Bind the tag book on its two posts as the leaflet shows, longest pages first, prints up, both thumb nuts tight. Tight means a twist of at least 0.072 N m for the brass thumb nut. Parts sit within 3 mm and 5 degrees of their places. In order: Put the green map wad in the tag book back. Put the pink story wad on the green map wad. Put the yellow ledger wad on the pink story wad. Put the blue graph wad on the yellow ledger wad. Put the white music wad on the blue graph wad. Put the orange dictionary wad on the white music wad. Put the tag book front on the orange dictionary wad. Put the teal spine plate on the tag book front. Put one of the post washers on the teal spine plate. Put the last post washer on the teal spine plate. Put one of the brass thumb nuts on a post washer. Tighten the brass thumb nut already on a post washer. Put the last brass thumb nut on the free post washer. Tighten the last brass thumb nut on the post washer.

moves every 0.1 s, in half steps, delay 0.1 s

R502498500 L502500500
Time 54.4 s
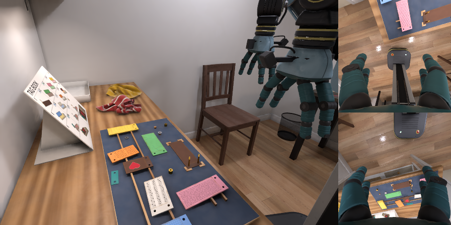C525 R579537410500600500514500401112t519434631i519566631m481566631r481434631e623460469 L563540333500600500485500599112t519566631i519434631m481434631r481566631e608499273

B501498500
B505493499
L502498500 B510486499
R498502504 B515478498
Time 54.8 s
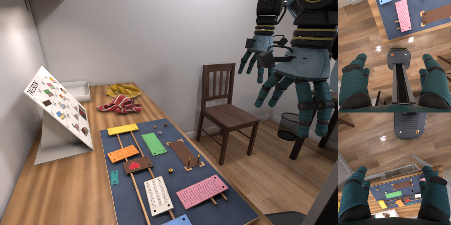C525 R577537412500600500514500401112t519434631i519566631m481566631r481434631e620460472 L561540335500600500485500599112t519566631i519434631m481434631r481566631e605499276

B520471497
B524465496
B527460496
B531455496
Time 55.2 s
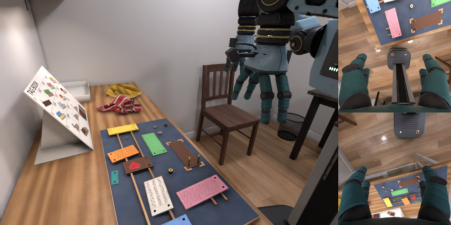C525 R565537427500600500513500401112t519434631i519566631m481566631r481434631e609460486 L548540350500600500486500599112t519566631i519434631m481434631r481566631e592499290

B534451496
B536448495
B537445495
B538443495
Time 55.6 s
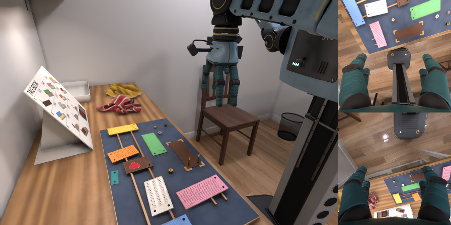C525 R547537449500600500512500401112t519434631i519566631m481566631r481434631e592460507 L529540373500600500488500599112t519566631i519434631m481434631r481566631e572499312

B539443495
B538444494
B537445494
B536447495
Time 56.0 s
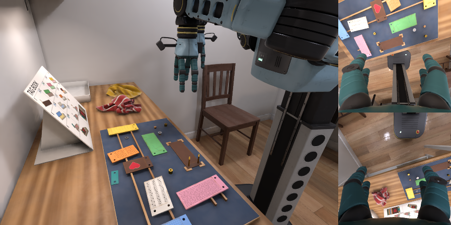C525 R528537474500600500510500401112t519434631i519566631m481566631r481434631e575460531 L508540398500600500490500599112t519566631i519434631m481434631r481566631e551499336

B534451496
B531455496
L504500496 B528460496
B524465496
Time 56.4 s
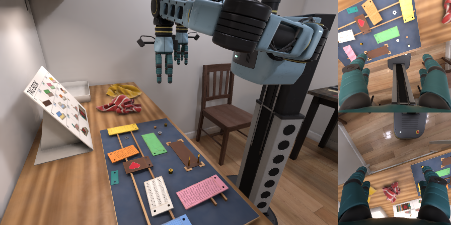C525 R512537494500600500509500400112t519434631i519566631m481566631r481434631e560460550 L492540418500600500491500600112t519566631i519434631m481434631r481566631e534499355

B520471497
B515478498
B510485499
B505492499
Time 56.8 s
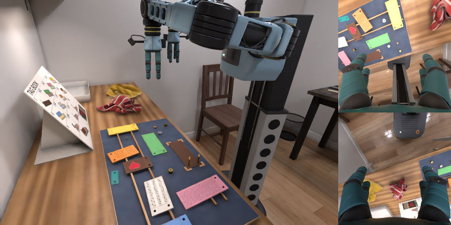C525 R505537505500600500508500400112t519434631i519566631m481566631r481434631e553460560 L484540429500600500491500600112t519566631i519434631m481434631r481566631e525499365

hold
hold
hold
hold
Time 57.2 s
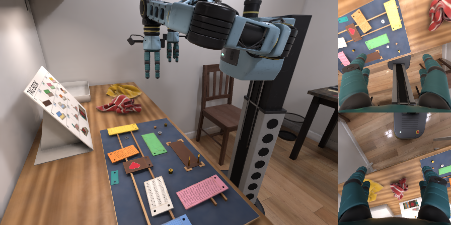C525 R505537504500600500508500400112t519434631i519566631m481566631r481434631e552460561 L484540429500600500492500600112t519566631i519434631m481434631r481566631e525499366

hold
hold
hold
hold
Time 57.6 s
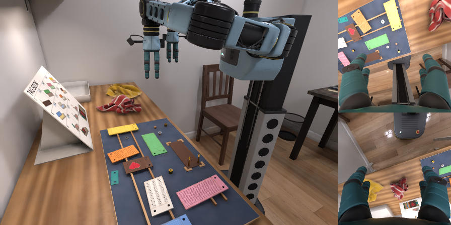C525 R505537505500600500508500400112t519434631i519566631m481566631r481434631e552460561 L484540429500600500492500600112t519566631i519434631m481434631r481566631e525499366

hold
hold
hold
hold
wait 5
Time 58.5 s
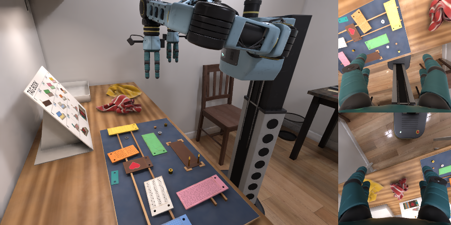C525 R505537505500600500508500400112t519434631i519566631m481566631r481434631e552460561 L484540429500600500492500600112t519566631i519434631m481434631r481566631e525499366

L504510494500490500500t500494500i500506500m500506500r500494500
L505524484500478500500t500488500i500512500m500512500r500488500
L507550468500454500500t500488500i500512500m500512500r500488500
L509576454500432500500t500489500i500511500m500511500r500489500
L512600438500408502500t500489500i500511500m500511500r500489500
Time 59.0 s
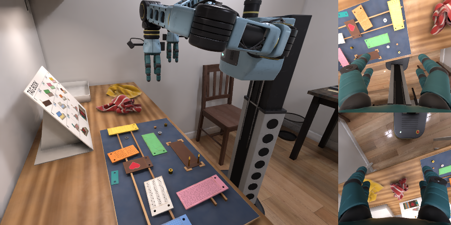C525 R505537505500600500508500400112t519434631i519566631m481566631r481434631e552460561 L484545426500600500475500597093t519554631i519445631m481445631r481555631e527502362

L514616428500394502500t500489495i500511497m500511497r500489497
L516624424500386502500t500489488i500511491m500511491r500489491
L516628424500382500500t500490488i500514485m500514485r500486485
L516630424500380500500t500495492i500506491m500506491r500494491
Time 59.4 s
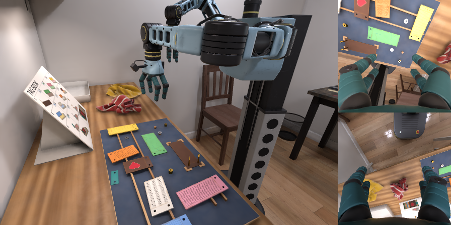C525 R505537505500600500508500400112t519434631i519566631m481566631r481434631e552460561 L486565414499600500424500564064t519539624i519459627m481459627r481541627e534510353

L516630424500382500500t500495495i500505493m500505493r500495493
L516626424500384502500t500499499i500501499m500501499r500499499
L516622426498390502500t500493498i500510497m500510497r500490497e537538475
L512608438498406502500t500498499i500503499m500503499r500497499e527532485
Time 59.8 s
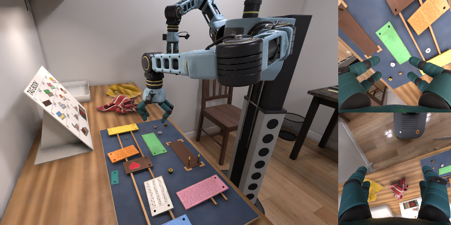C525 R505537505500600500508500400112t519434631i519566631m481566631r481434631e552460561 L488587401500600500400500500052t519534618i519466618m481466618r481535618e541519347

L510592452500426502500t500495498i500508498m500508498r500492498e518528493
L507562470500452502500t500502499i500498498m500498498r500502498
L505534484500474502500
Li500496499m500496499r500504499
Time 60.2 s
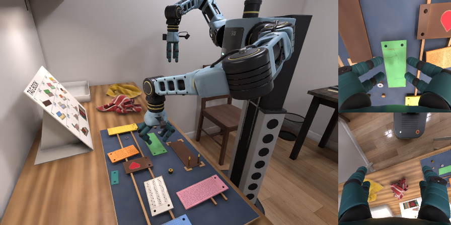C525 R505537505500600500508500400112t519434631i519566631m481566631r481434631e552460561 L490602394500600499408499460044t519531616i519471616m481471616r481529616e544522346

hold
hold
hold
hold
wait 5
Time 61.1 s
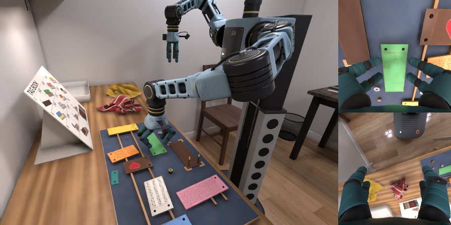C525 R505537505500600500508500400112t519434631i519566631m481566631r481434631e552460561 L490603393499600499409499458048t519532616i519468616m481468616r481532616e544522346

hold
L504498500
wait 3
L502512500500498498500
L502526500502498498500
L502532500
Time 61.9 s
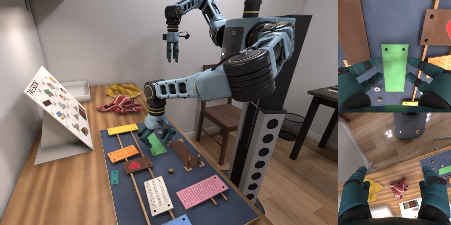C525 R505537505500600500508500400112t519434631i519566631m481566631r481434631e552460561 L490604393500600499410499457048t519532616i519468616m481468616r481532616e544523346

L502528500
L502518500500500500500
L504510500
hold
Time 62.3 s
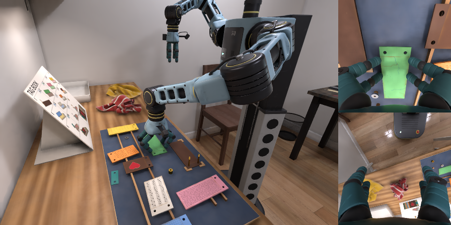C525 R505537505500600500508500400112t519434631i519566631m481566631r481434631e552460561 L490608393500600500410500457048t519532616i519468616m481468616r481532616e543525347

hold
L502504500t500495496i500505496m500505496r500495496
Lm500501500
Lt500496496i500499500
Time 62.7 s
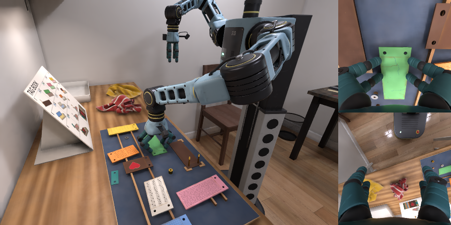C525 R505537505500600500508500400112t519434631i519566631m481566631r481434631e552460561 L490608393500600500410500457042t519529613i519471613m481470614r481529613e543525347

Lt500496499i500507498m500507498r500493498
Lt500491497i500515494m500516494r500486495
Lt500487495i500522489m500522489r500480491
Lt500486494m500521490
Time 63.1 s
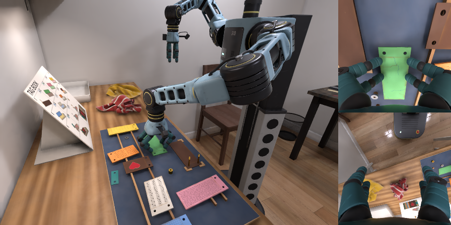C525 R505537505500600500508500400112t519434631i519566631m481566631r481434631e552460561 L490608393500600500410500457042t519529613i519471614m481471614r481529613e543525347

Li500521490
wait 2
L504492500
L504478500
L502454500
L502436500
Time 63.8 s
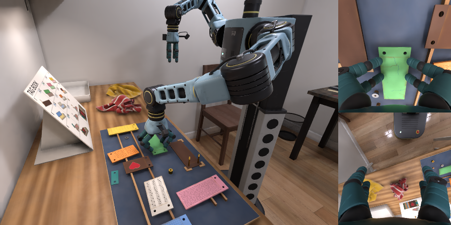C525 R505537505500600500508500400112t519434631i519566631m481566631r481434631e552460561 L490605393500600500410500457042t519529613i519471614m481471614r481529613e544524346

L504434500
L510446496
L528466489
L551484480
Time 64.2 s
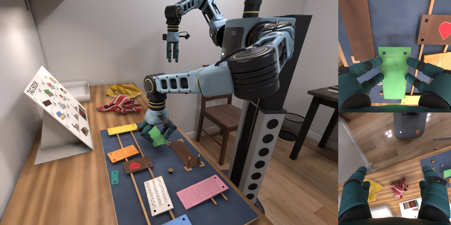C525 R505537505500600500508500400112t519434631i519566631m481566631r481434631e552460561 L492596392500600500410500457042t519529613i519471614m481471614r481529613e546520343

L583494467500502500500
L607498455
L616502452
L609504458
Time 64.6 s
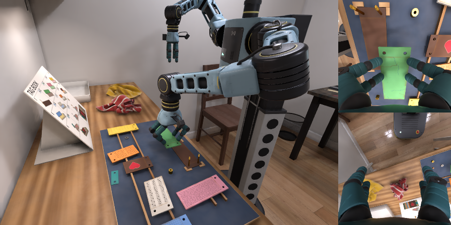C525 R505537505500600500508500400112t519434631i519566631m481566631r481434631e552460561 L507595386499600500409499458042t519529613i519471614m481471614r481529613e560518335

L585506469500502498500
L555504480
L530502489
hold
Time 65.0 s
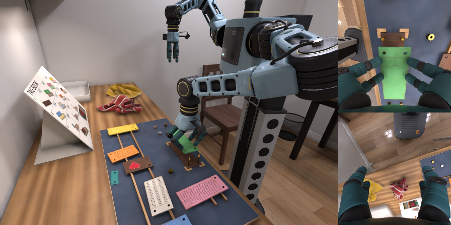C525 R505537505500600500508500400112t519434631i519566631m481566631r481434631e552460560 L518596381499600500409499459042t519529613i519471614m481471614r481529613e571515332

L506500498
hold
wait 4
L504500492
L509502484
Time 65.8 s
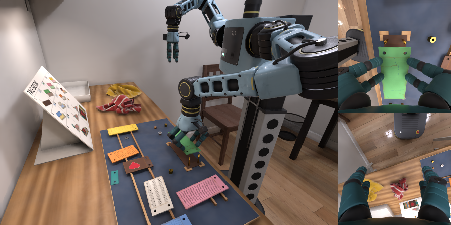C525 R505537505500600500508500400112t519434631i519566631m481566631r481434631e552460560 L519596381500600500409500459042t519529613i519471614m481471614r481529613e572515332

L513502478502500500500
L513502478
L508504486t500487494i500521488
L506508492
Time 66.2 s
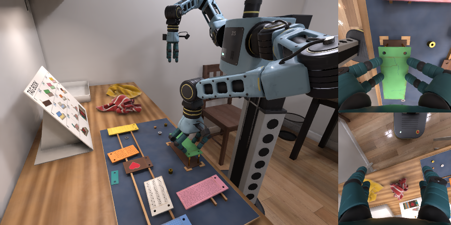C525 R505537505500600500508500400112t519434631i519566631m481566631r481434631e552460561 L520597378500600501409500459042t519529613i519471614m481471614r481529613e575514331

L502514498
L502520500
L502518502
L502514502
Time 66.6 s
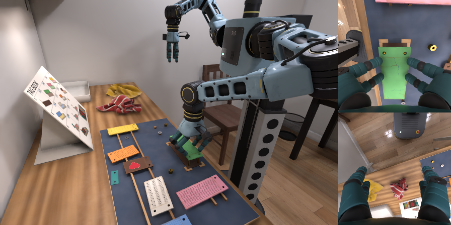C525 R505537505500600500508500400112t519434631i519566631m481566631r481434631e552460560 L521600377500600501409500459042t519529613i519471614m481471614r481529613e574515332

L502508500
hold
hold
hold
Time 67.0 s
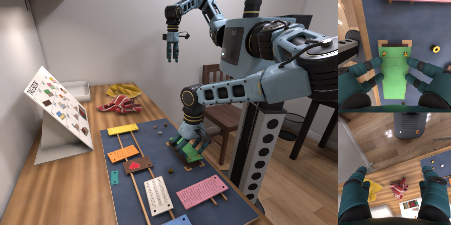C525 R505537505500600500508500400112t519434631i519566631m481566631r481434631e552460560 L521601377500600501409500459042t519529613i519471614m481471614r481529613e574515332

L502504502
L502512502
L502524502
L502532500
L502528500
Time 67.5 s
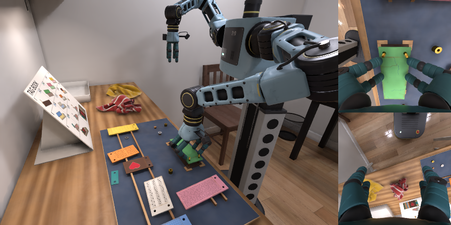C525 R505537505500600500508500400112t519434631i519566631m481566631r481434631e552460560 L521604377500600501409500459042t519529613i519471614m481471614r481529613e573516332

L502520500
hold
Lt500490496i500517492m500516493r500484494
Lt500496499i500506498m500506498r500494498
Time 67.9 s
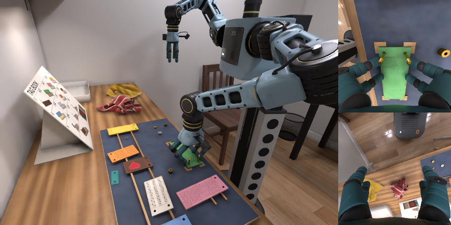C525 R505537505500600500508500400112t519434631i519566631m481566631r481434631e552460560 L521607377500600501409500459042t519529613i519471614m481471614r481529614e572517332

Lt500502502i500498502m500498502r500502502
Lt500503503i500497503m500497503r500503503
hold
Lt500502501i500498501m500498501
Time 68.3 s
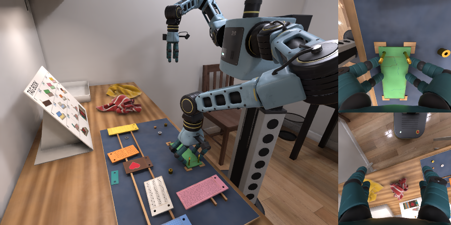C525 R505537505500600500508500400112t519434631i519566631m481566631r481434631e552460560 L521607377500600501409500459047t519532616i519469616m481469616r481532616e572517332

Lt500501500r500501500
Lt500501500i500499500m500499500
hold
Li500499500
hold
L502494500
L502484500
L502464500
L502442502
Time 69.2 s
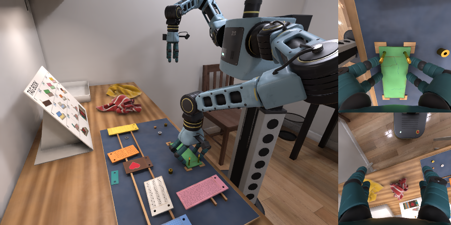C525 R505537505500600500508500400112t519434631i519566631m481566631r481434631e552460560 L521606377500600501409500459049t519533616i519468616m481468616r481532616e573516332

L502436496500494500500
L504446488500482500500
L511464472498460500500
L517482455498434498500
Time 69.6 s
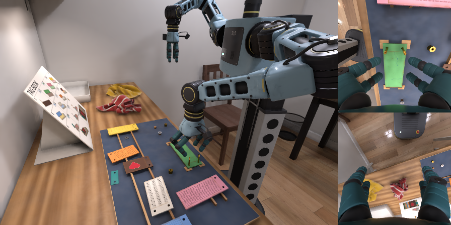C525 R505537505500600500508500400112t519434631i519566631m481566631r481434631e552460560 L521596376500600501412500453049t519533616i519468616m481468616r481532616e578513331

L524492437498408498500
L531496421498388500500
L533498413498376500500e566478500
Re502504500 L535500409498370500500e566482504
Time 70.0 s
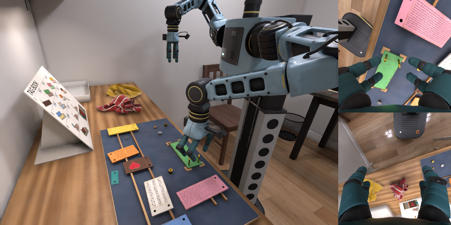C525 R505537505500600500508500400112t519434631i519566631m481566631r481434631e552460561 L525595365500600500449500414049t519533616i519468616m481468616r481532616e588509331

L533502411498372500500e560484504
L531504419498380500500e548488506
L526516431496400500500e530494503
L522534449496424500500
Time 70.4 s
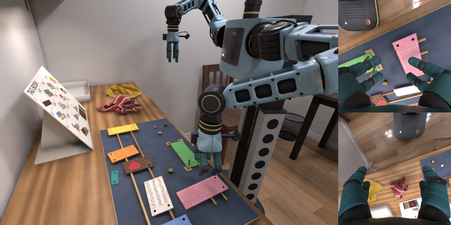C525 R505537505500600500508500400112t519434631i519566631m481566631r481434631e552460560 L530595350501600499520499402049t519533616i519468616m481468616r481532616e597507332

L515540468498452500500
L509528484498476500500
hold
hold
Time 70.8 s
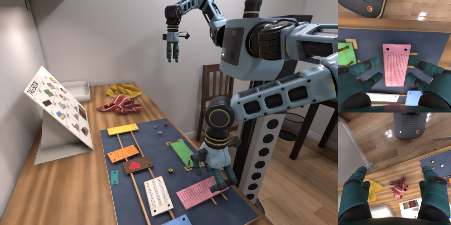C525 R505537504500600500508500400112t519434631i519566631m481566631r481434631e552460560 L532601344501600498546498411049t519533616i519468616m481468616r481532616e596507331

hold
hold
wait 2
L500510498508504492500
L500520496515508484500
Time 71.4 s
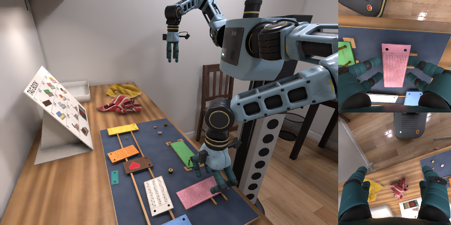C525 R505537505500600500508500400112t519434631i519566631m481566631r481434631e552460560 L532601344501600498546498411049t519533616i519468616m481468616r481532616e596508331

L500526496513508484500
L502524498
L504516500
L504508502
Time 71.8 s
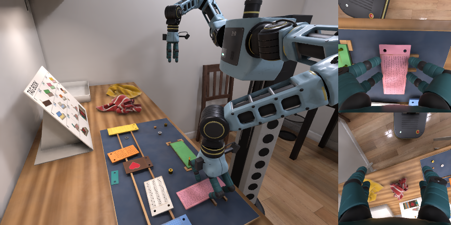C525 R505537504500600500508500400112t519434631i519566631m481566631r481434631e552460560 L532606343509599504543500410049t519533616i519468616m481468616r481532616e591509331

L504504502500500500500r500501500
Lm500499500
hold
Lt500495495i500505495m500505495
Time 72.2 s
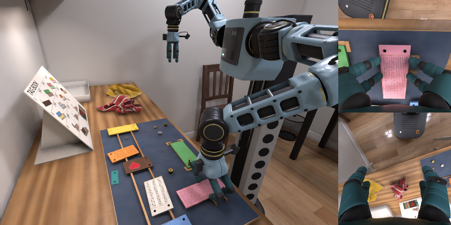C525 R505537505500600500508500400112t519434631i519566631m481566631r481434631e552460560 L533606344509599504543500409049t519533616i519468616m481468616r481532616e591509331

hold
Lt500496496i500505496
Lt500497500i500505499m500505499r500493498
Li500506499m500506499r500492498
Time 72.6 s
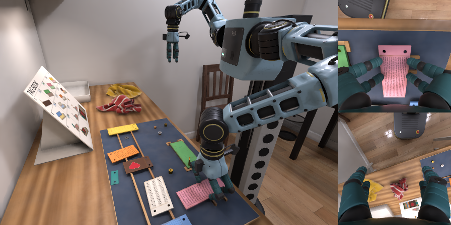C525 R505537505500600500508500400112t519434631i519566631m481566631r481434631e552460560 L533606344509600504542500409042t519529613i519471613m481471613r481532616e591509331

Lt500496499i500507498m500507498r500491497
Lt500495499i500508498m500508498
L502502500502500500500
Lt500494498i500510497m500510497r500492499
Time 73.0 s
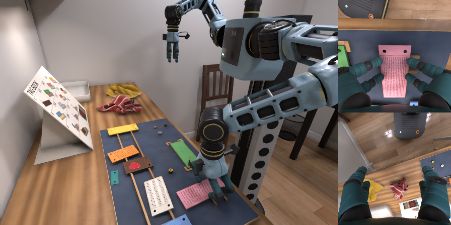C525 R505537505500600500508500400112t519434631i519566631m481566631r481434631e552460560 L533606344509599504542500409042t519529614i519471614m481471614r481529614e591509331

Lt500493497i500511496m500511496r500492498
hold
L502496502t500492496i500513494m500513495r500490497
L502484502
L502464500t500490496i500514494m500514494r500488497
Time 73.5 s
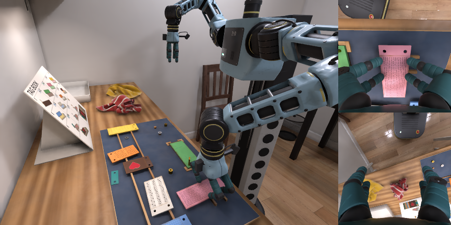C525 R505537505500600500508500400112t519434631i519566631m481566631r481434631e552460560 L533605344509599505542500409042t519529614i519471614m481471614r481530614e591509331

L502442500
L500442506500506500500t500489495i500515493m500515493r500486495
L498456514500514502500
L491476532502534504500t500488495i500517492m500517492r500484494
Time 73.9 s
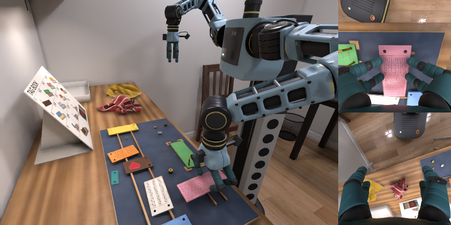C525 R505537505500600500508500400112t519434631i519566631m481566631r481434631e552460560 L532597344509600505540501408042t519529614i519471614m481471614r481529615e595507331

L482488551504560506500
L476496573504586508500t500487494i500519491m500519491r500483493
L469498593504608510500
L465498605504622510500t500486493i500520490m500520490r500481492
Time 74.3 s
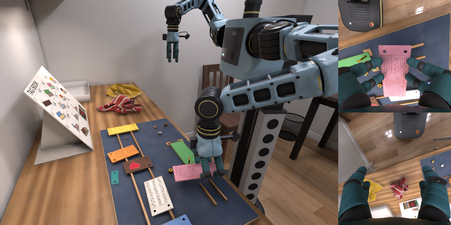C525 R505537504500600500508500400112t519434631i519566631m481566631r481434631e552460560 L528596355506600503496503400042t519529614i519471614m481471614r481529615e590509331

L464498611504628510500
L465498607502626510500
L467500601502618510500
L473502585500600508500e430522510
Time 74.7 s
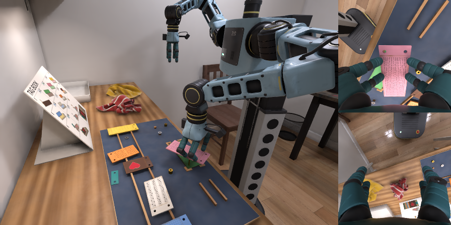C525 R505537505500600500508500400112t519434631i519566631m481566631r481434631e552460560 L522596373503600501430502429042t519529614i519471614m481471614r481529615e578513331

L480504565500576506500e442514510
L489504540500548504500
L495502520500524502500
hold
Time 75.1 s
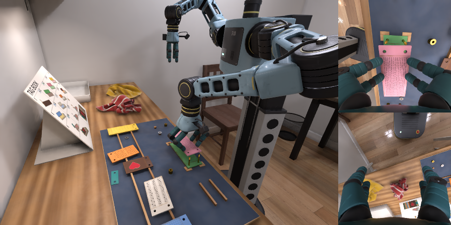C525 R505537505500600500508500400112t519434631i519566631m481566631r481434631e552460560 L519596381500600500409500458042t519529614i519471614m481471614r481529615e571515332

hold
hold
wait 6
L504500494
L508500486
